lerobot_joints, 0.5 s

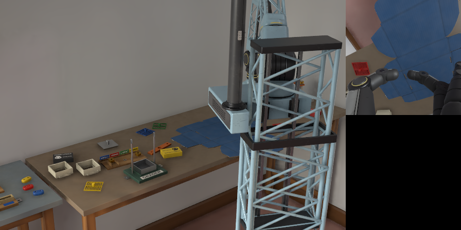R joints 15 42 4 130 -16 8 -85, 525 -94 126, 0 0 -100, 3 100 0, 19, tips 0 -23 158, 30 125 157, 0 19 160, -30 125 157. Torso joints 629. Base. Camera -1707 789 1078, 90 -20 -38, -21 -98 0
{"j1.pos": 14.9, "j2.pos": 41.8, "j3.pos": 3.8, "j4.pos": 130.0, "j5.pos": -15.7, "j6.pos": 8.5, "j7.pos": -84.7, "grip.pos": 12, "thumb_x.pos": 0.0, "thumb_y.pos": -23.2, "thumb_z.pos": 157.9, "index_x.pos": 30.3, "index_y.pos": 124.6, "index_z.pos": 157.0, "middle_x.pos": 0.0, "middle_y.pos": 18.9, "middle_z.pos": 159.8, "ring_x.pos": -30.3, "ring_y.pos": 124.6, "ring_z.pos": 157.1, "t1.pos": 628.7, "forward.pos": 0.0, "left.pos": 0.0, "turn_left.pos": 0.0}

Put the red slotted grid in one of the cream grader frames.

{"j1.pos": 26.2, "j2.pos": 47.3, "j3.pos": 1.5, "j4.pos": 117.3, "j5.pos": -3.2, "j6.pos": 15.3, "j7.pos": -82.7, "grip.pos": 12, "thumb_x.pos": 0.0, "thumb_y.pos": -22.9, "thumb_z.pos": 158.1, "index_x.pos": 30.3, "index_y.pos": 124.9, "index_z.pos": 156.6, "middle_x.pos": 0.0, "middle_y.pos": 19.7, "middle_z.pos": 160.2, "ring_x.pos": -30.3, "ring_y.pos": 124.6, "ring_z.pos": 156.1, "t1.pos": 628.5, "forward.pos": 0.0, "left.pos": 0.0, "turn_left.pos": 0.0}
